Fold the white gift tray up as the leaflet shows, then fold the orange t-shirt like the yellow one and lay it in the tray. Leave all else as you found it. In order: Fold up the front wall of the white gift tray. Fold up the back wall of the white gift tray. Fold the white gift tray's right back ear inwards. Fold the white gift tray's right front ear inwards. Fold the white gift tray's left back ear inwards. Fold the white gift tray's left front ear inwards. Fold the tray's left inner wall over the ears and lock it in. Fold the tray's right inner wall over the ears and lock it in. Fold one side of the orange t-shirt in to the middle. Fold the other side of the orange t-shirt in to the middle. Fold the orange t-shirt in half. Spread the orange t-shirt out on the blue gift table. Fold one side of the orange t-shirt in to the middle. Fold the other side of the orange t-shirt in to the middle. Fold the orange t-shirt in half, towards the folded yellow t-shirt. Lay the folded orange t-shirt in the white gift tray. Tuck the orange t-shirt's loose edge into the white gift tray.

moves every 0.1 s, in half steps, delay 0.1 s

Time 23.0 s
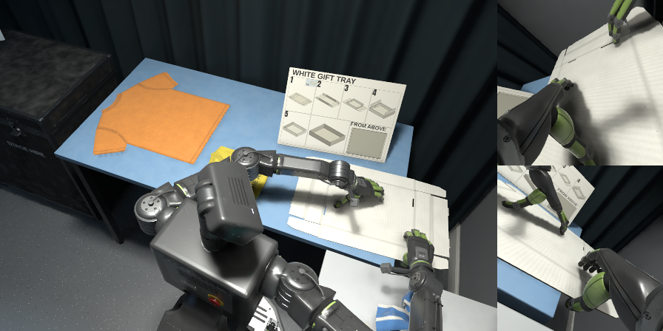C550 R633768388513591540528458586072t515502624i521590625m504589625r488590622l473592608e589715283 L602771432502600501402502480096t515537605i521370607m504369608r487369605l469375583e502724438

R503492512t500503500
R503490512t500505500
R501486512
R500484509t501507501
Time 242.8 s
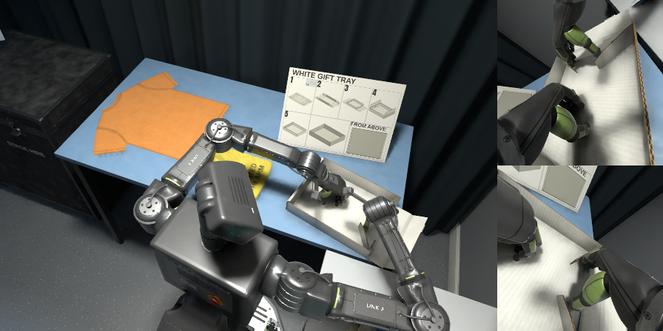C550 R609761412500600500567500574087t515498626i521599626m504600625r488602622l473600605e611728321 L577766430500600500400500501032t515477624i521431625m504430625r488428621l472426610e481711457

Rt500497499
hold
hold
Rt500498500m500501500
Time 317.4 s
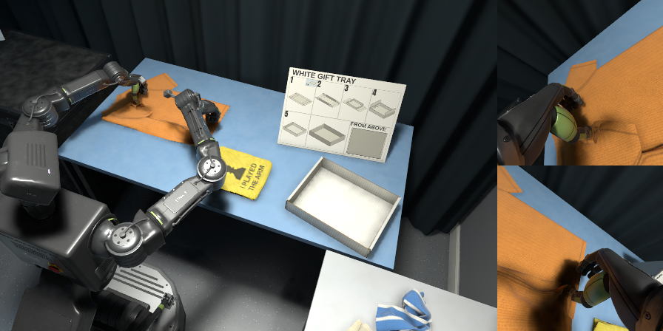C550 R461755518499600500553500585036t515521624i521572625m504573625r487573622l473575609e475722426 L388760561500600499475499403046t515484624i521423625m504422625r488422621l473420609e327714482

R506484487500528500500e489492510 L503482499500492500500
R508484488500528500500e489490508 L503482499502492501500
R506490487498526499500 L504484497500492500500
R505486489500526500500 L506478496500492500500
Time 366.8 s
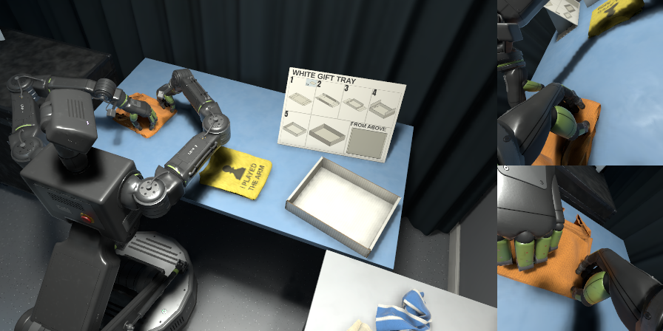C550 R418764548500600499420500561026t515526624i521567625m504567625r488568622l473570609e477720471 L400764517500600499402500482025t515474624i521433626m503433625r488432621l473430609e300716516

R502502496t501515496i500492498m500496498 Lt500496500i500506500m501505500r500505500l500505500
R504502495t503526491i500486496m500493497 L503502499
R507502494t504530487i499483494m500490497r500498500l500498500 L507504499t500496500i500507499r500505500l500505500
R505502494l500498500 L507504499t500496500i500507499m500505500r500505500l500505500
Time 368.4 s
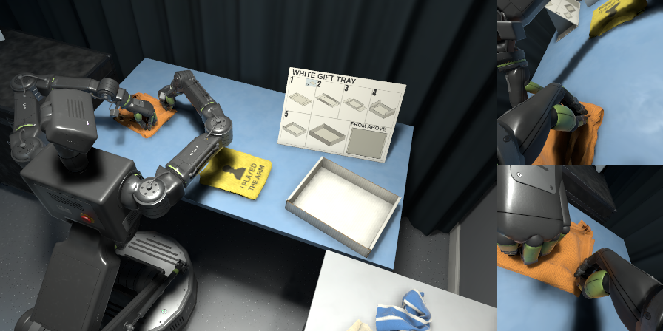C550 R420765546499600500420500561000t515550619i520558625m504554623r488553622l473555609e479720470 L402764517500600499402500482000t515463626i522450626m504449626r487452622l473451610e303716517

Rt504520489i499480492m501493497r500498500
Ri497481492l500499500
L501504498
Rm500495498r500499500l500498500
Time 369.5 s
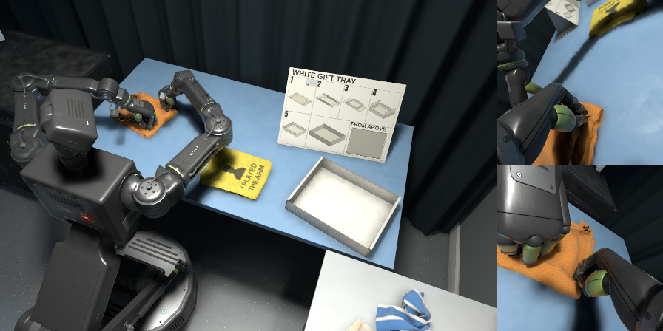C550 R420765546500600499420500561000t515554617i523552624m504551623r487552622l472554610e479720470 L402764517500600499402500482000t514461625i521450626m504450625r487453622l473451610e303716517

R500486500t500468507i499518501m500520503 L501490498
R498482499t500480503i498516501m501515501r500508500 L501486498
R499482497t500490501i498511501m501505501 L499484497t506461479
R501482498t500497500i500502500m500500501 L501484498
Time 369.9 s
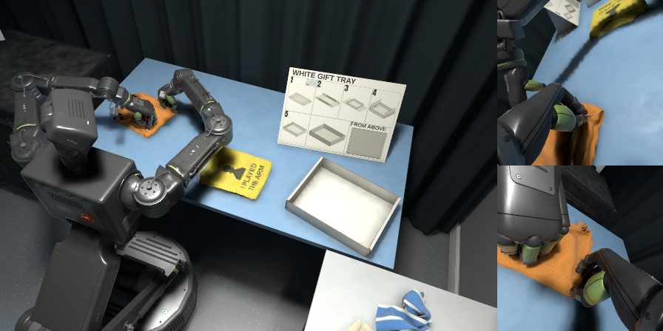C550 R420762547500600499420500561035t515523624i521572625m504573625r487571622l473574610e479719470 L402763517499600499402499482000t514461625i521450626m504450625r487453622l473451610e303716517

R501482498t500501500i501497500m500497500 L501484498
R501482498i501495500 L501484498
R501486498 L501486498
R501490498 L501490498
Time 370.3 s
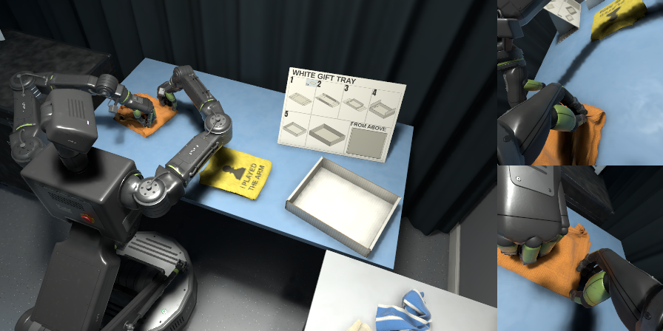C550 R420759547500600499420500561038t515520624i521573625m504573625r487573622l473575610e479718470 L402760517499600499402499482000t514461625i521450626m504450625r487453622l473451610e303714517

R499492497 L501494498
hold
hold
hold
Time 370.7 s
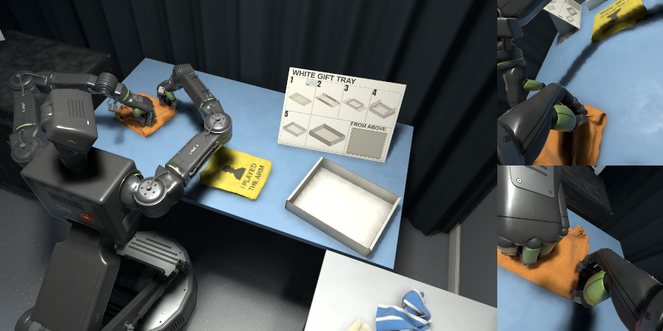C550 R420758546500600499420500561036t515521624i521572625m504572625r487573622l473575610e479717470 L402758517500600499402499482000t514461625i521450626m504450625r487453622l473451610e303714517

R501500498502498501500t500503500i500499500r500497500l500497500
R500504496502496501500t501512498i500494499m500497499
R500508496501494503500t500505499i500498500m500499500
R498512495503492504500t501513497i500493499m500495499
R499514493505490504500t499500500i499500500m500500501
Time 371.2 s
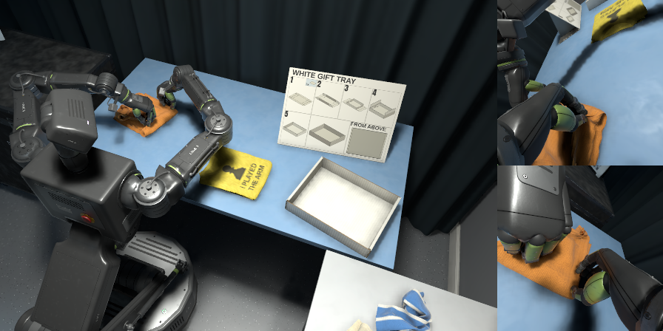C550 R420759546499600500419499558026t516529623i521568625m504571625r487570622l473572610e479718470 L402758517500600499402499482000t514461625i521450626m504450625r487453622l473451610e303714517

R497512492505490504500t499495501i500501500m500499500
R498508495503492504500
R498504495
R499502497500498500500
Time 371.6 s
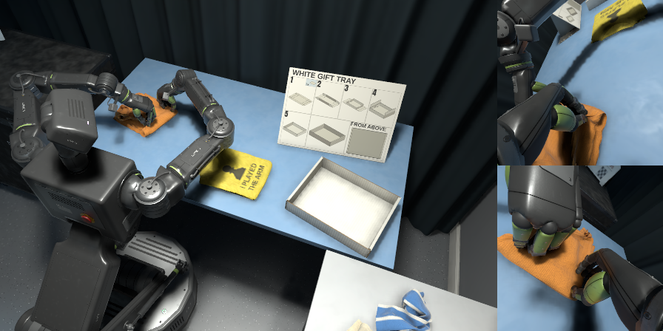C550 R419762545496600503415495553027t515527624i521568625m504569625r487570622l473572610e480722469 L402758517499600499402499482000t514461625i521450626m504450625r487453622l473451610e303714517

hold
hold
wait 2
R501502498
R501504498
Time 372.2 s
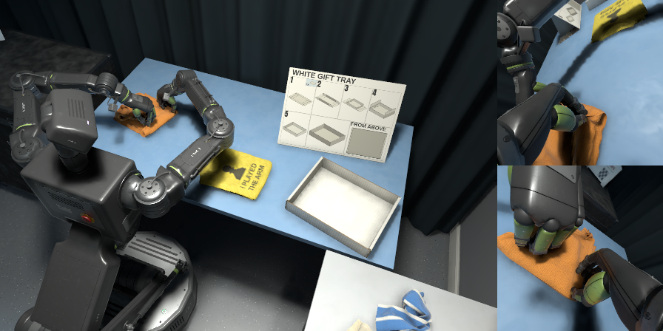C550 R419762545496600503415495552028t515525624i521569625m504569625r487570622l473572610e480722469 L402758517500600499402499482000t514461625i521450626m504450625r487453622l473451610e303714517

R499504497
R499504497t501499501m500501501
R501506498t501498501
R501504498
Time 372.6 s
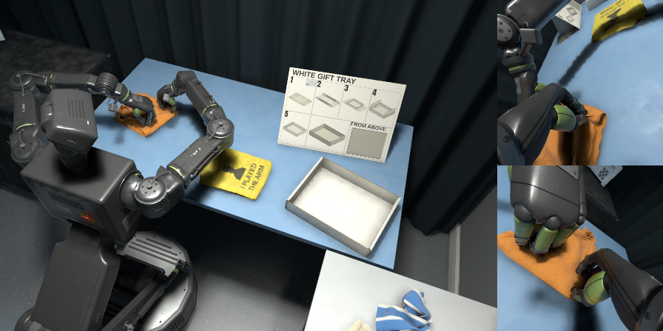C550 R419764545496600503415495552028t515526624i521569625m504569625r487570622l473572610e480723469 L402758517500600499402499482000t514461625i521450626m504450625r487453622l473451610e303714517

hold
R499504497
Rt500497500i500501501
R502504496
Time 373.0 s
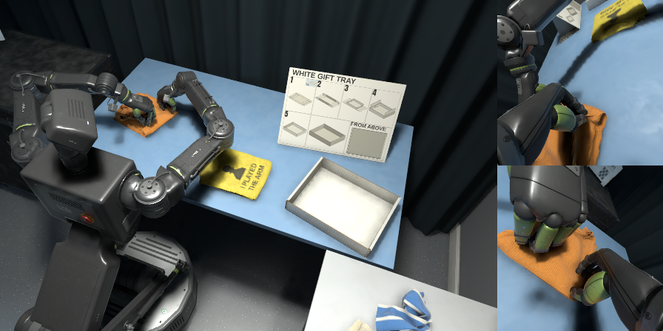C550 R419764545496600503415495552029t515525624i521569625m504569625r487570622l473572610e480723469 L402758517500600499402499482000t514461625i521450626m504450625r487453622l473451610e303714517

R502504496
R501506498t499497500
Rm499502501
hold
hold
Rt500497501
Rt500496501i500502500
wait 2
R499506497t500503500i500495500m501495500r500494500l500495500
R498506499t500504500
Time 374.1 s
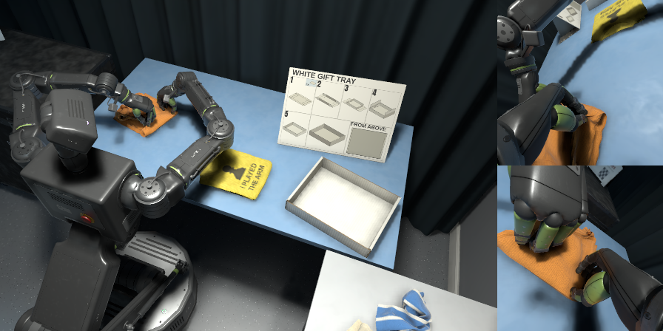C550 R419764545496600503415495552029t515525624i521569625m503569625r487569622l473572610e480723469 L402758517500600499402499482000t514461625i521450626m504450625r487453622l473451610e303714517

R496506500i500495500m500495500r500494500l500495500
R496506500t500504500i500494500m500495500r500494500l500494500
R496506500t500504500i500494500m500495500r500494500l500494500
R496506500t500505500i500494500m500495500r500494500l500494500
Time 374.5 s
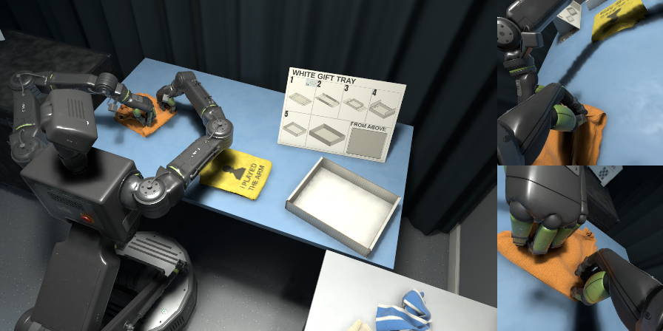C550 R418764546496600503415495552021t515527625i521563626m504563625r487561622l473564610e479723470 L402758517499600499402499482000t514461625i521450626m504450625r487453622l473451610e303714517

R495506502t500506500i500493500m500495500r500494500l500494500
R495506502t500507500i500493500m500494500r500494500l500494500
R496506500t500502499i500492499m500494500r500494499l500494499
R496506500i500491499m500494500r500494499l500494499
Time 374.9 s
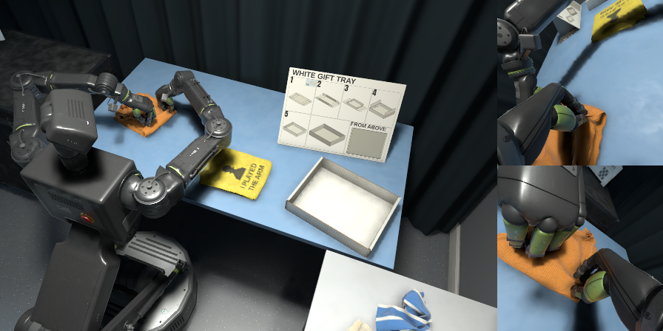C550 R417764547496600503415495552013t515528626i521556627m504557626r487553622l473556610e478723471 L402758517499600499402499482000t514461625i521450626m504450625r487453622l473451610e303714517

R496506500i500492498m500494499r500494500l500494500
Rm500494499
Rm500494500r500498500l500497500
R501504498t501510498m500499499
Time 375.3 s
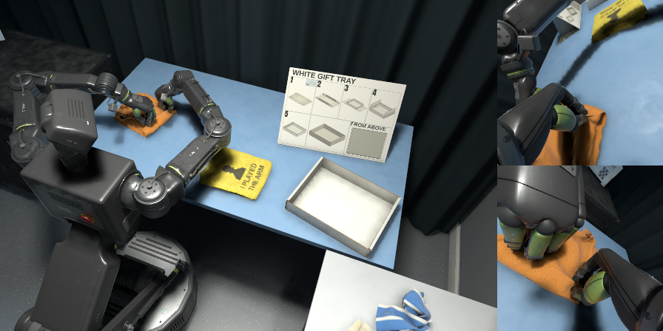C550 R416764547496600503415495552008t515526625i521548625m504550625r487547622l472550610e478723471 L402758517500600499402499482000t514461625i521450626m504450625r487453622l473451610e303714517

Rt502524493i498491496m501496497
Rt504536486i498484492m501493495
Rt504536484i498482491m501492496
R499506497i499481491
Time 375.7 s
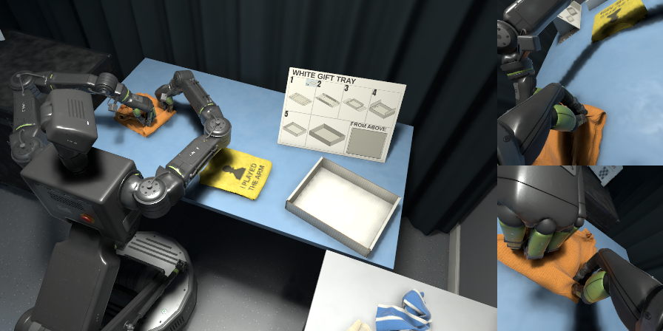C550 R416764547496600503415495552001t515533624i520548625m504549624r487547622l472549609e478723471 L402758517499600499402499482000t514461625i521450626m504450625r487453622l473451610e303714517

Ri498480490m500491495
Rt504535483i498479489m500489495
Rt505536483
Rm503489495
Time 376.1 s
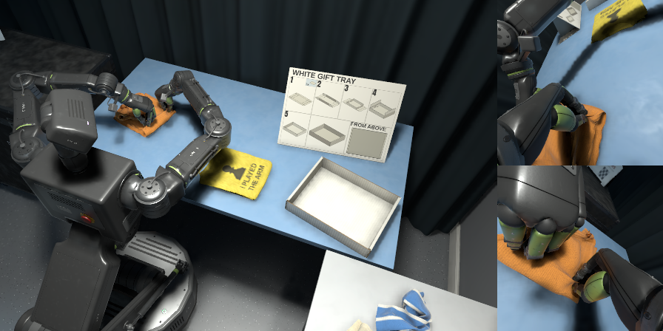C550 R416764547496600503415495552000t515534624i521548625m502548625r487547622l472549609e478724471 L402758517500600499402499482000t514461625i521450626m504450625r487453622l473451610e303714517

hold
R501502498t505537483
R501500498
R501492498t505537482
R501482498 L499496497502500501500
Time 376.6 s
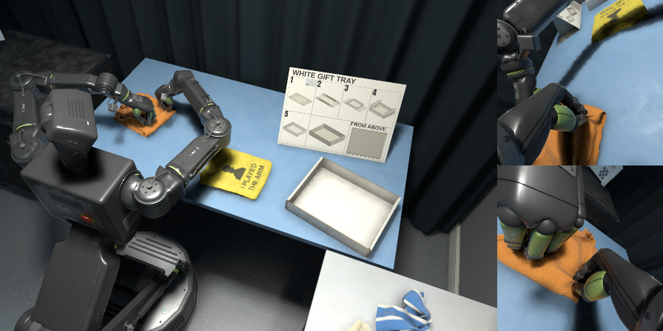C550 R416764547496600503415495552000t515534624i521549625m502548625r487547622l472549609e478723471 L402758517499600499402499482000t514461625i521450626m504450625r487453622l473451610e303714517

R499474497 L499494497
R499470497499500497500 L501494498
R499468497 L501492498501500498500
R500468500 L499490497
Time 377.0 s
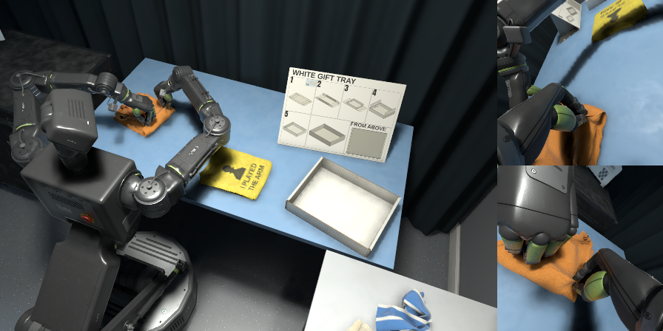C550 R416759547497600502415497552000t515535624i521549625m502547625r487547622l472549609e477721471 L402758517499600500402499482000t514461625i521450626m504450625r487453622l473451610e303714517

R500468500 L498488499
R498468499498500499500 L498484499
R498470499 L497478501500498500500
R497470501499498497500 L497474501
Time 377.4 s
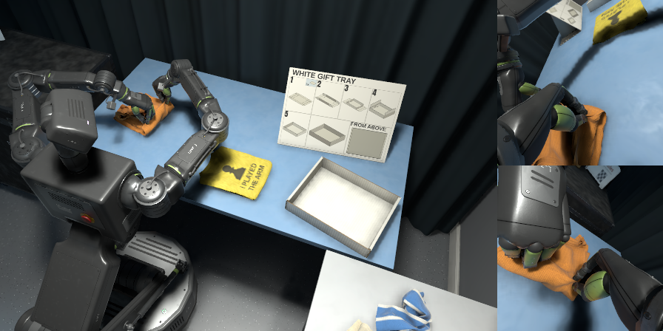C550 R416752547498600501415497552000t515535624i521549625m502547625r487547622l472549609e476718472 L402755517500600500402500481000t514461625i521450626m504450625r487453622l473451610e302713516

R496470500 L497470501
R495470502 L495466502
R495470502499500497500 L495464502502498501500
R495472502499498497500e481476507 L495462502
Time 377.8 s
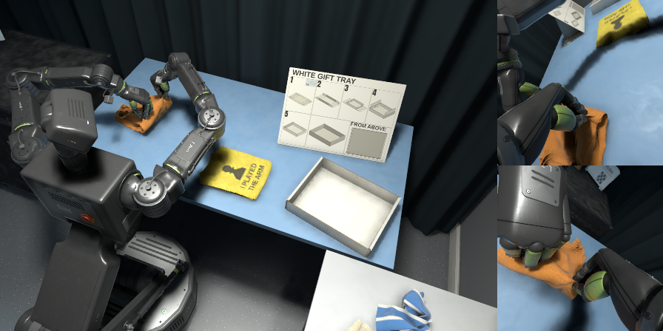C550 R415746548499600501414499551000t515535624i521549625m502547625r487547622l472549609e473715473 L401749518500600500402500481000t514461625i521450626m504450625r487453622l473451610e302710516

R495476502 L497466501
R497482501 L497476501
R498490499 L498486499
L501492498
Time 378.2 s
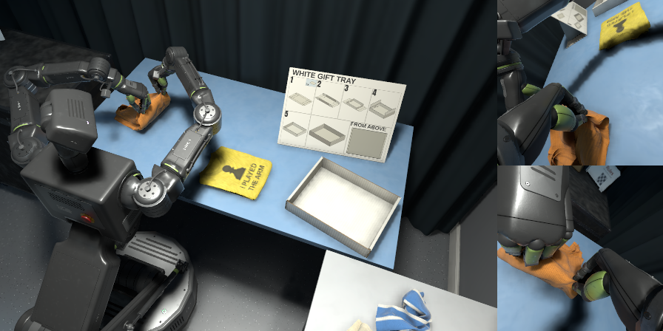C550 R414742549500600500414500550000t515535624i521549625m502547625r487547622l472549609e470711474 L400743519500600501402500480000t514461625i521450626m504450625r487453622l473451610e302708515

hold
hold
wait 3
R501492498 L499494497
R501484498 L498486499500498500500
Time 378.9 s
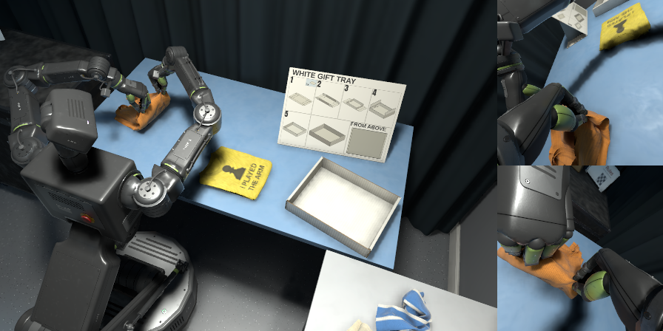C550 R414742549500600500414500550000t515535624i521549625m502547625r487547622l472549609e470711474 L400742519500600501402500480000t514461625i521450626m504450625r487453622l473451610e302708515

R498474499 L497476501
R496468500 L497468501500498500500e500482496
R496464500500502500500 L496462500500498500500
R496462500 L496460500500498500500
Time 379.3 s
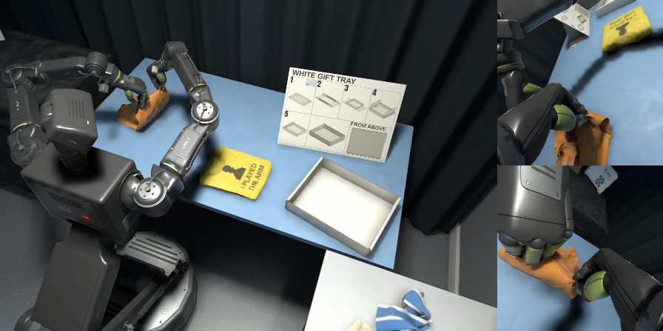C550 R413737549500600500414500550000t515535624i521549625m502547625r487547622l472549609e468708475 L399737519500600500402500479000t514460625i521450626m504450625r487453622l473451610e301705514

R496460500 L496460500500498500500
R495460502 L496462500500498500500
R496462500 L496464500
R496464500501502498500 L497464501500498500500
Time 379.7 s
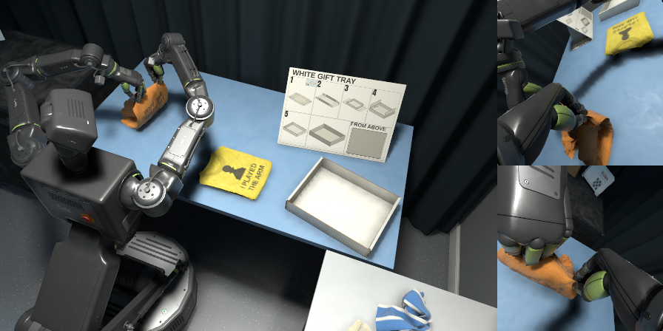C550 R412729550500600500414500551000t515535624i521549625m502547625r487547622l472549609e464704475 L398729520500600500403500477000t514460625i521450626m504450625r487453622l473451610e301702514

R498474499 L498472499
R498482499 L498482499
R501490498
L501496498
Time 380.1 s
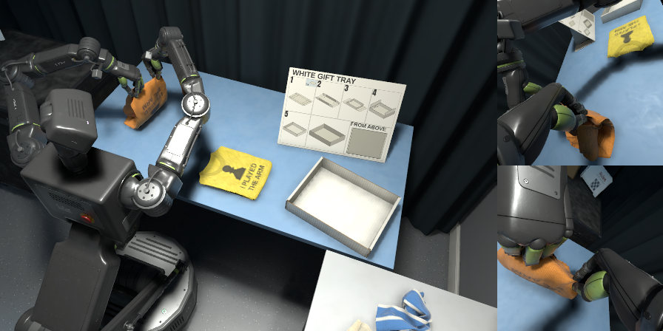C550 R411724550500600500414500552000t515535624i521549625m502547625r487547622l472549609e461701476 L397724520500600500403500476000t514460625i521450626m504450625r487453622l473451610e302700513

hold
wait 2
R501492498e498492499 L502492496
R501482498e498480499 L502482496e501480498
R502468496e500470500 L501470498e501468498
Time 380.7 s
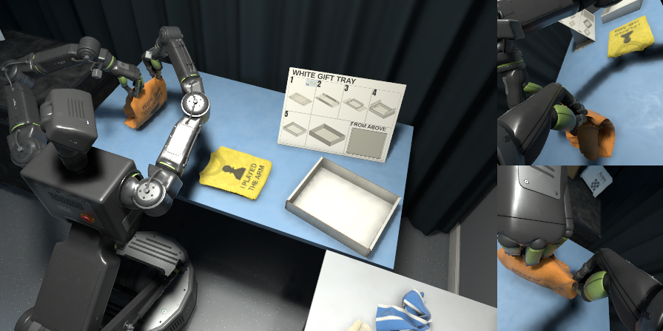C550 R411723550500600500414500552000t515535624i521549625m502547625r487547622l472549609e461700476 L397724520500600500403500477000t514460625i521450626m504450625r487453622l473451610e302700513

R502458496e497462501 L501458498e500460500
R502448496e496454500 L501448498e502456501
R501446498e493454501 L502446496e504454500
R501450498e495456502 L502450496e503456499
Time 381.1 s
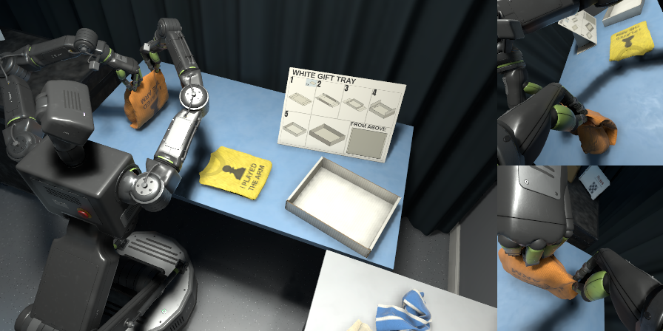C550 R411715550500600500414500552000t515535624i521549625m502547625r487547622l472549609e461692475 L397715521500600500403500476000t514460625i521450626m504450625r487453622l473451610e302691513

R500456496e497458501 L502456496e502458501
R502456496e500460500 L501456498e502460501
R502458496e500460500 L501458498e500460500
R502458496e499460502 L501458498e500460500
